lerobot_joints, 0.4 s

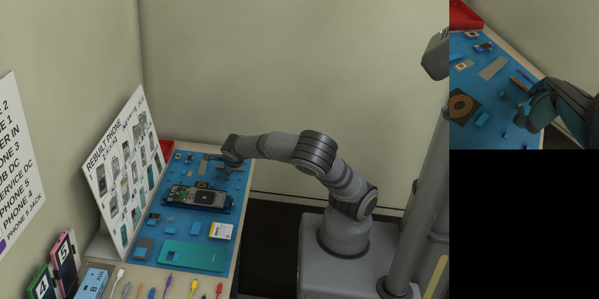R joints -52 38 -77 121 6 33 75, 416 -186 10, 12 1 -99, -7 -100 -2, 5, tips 15 27 90, 15 52 91, 5 37 63. Torso joints 420. Base. Camera 265 979 928, 12 -81 -57, -99 -16 3
{"j1.pos": -52.2, "j2.pos": 38.3, "j3.pos": -76.9, "j4.pos": 121.2, "j5.pos": 6.3, "j6.pos": 33.2, "j7.pos": 75.2, "grip.pos": 6, "thumb_x.pos": 14.7, "thumb_y.pos": 26.9, "thumb_z.pos": 90.1, "index_x.pos": 14.9, "index_y.pos": 52.1, "index_z.pos": 91.2, "middle_x.pos": 5.3, "middle_y.pos": 36.7, "middle_z.pos": 62.5, "t1.pos": 420.5, "forward.pos": 0.0, "left.pos": 0.0, "turn_left.pos": 0.0}

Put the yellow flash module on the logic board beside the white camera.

{"j1.pos": -51.9, "j2.pos": 38.5, "j3.pos": -76.5, "j4.pos": 121.4, "j5.pos": 6.5, "j6.pos": 32.8, "j7.pos": 75.2, "grip.pos": 0, "thumb_x.pos": 14.7, "thumb_y.pos": 31.9, "thumb_z.pos": 90.1, "index_x.pos": 15.9, "index_y.pos": 48.1, "index_z.pos": 91.2, "middle_x.pos": 5.5, "middle_y.pos": 36.7, "middle_z.pos": 62.0, "t1.pos": 420.5, "forward.pos": 0.0, "left.pos": 0.0, "turn_left.pos": 0.0}
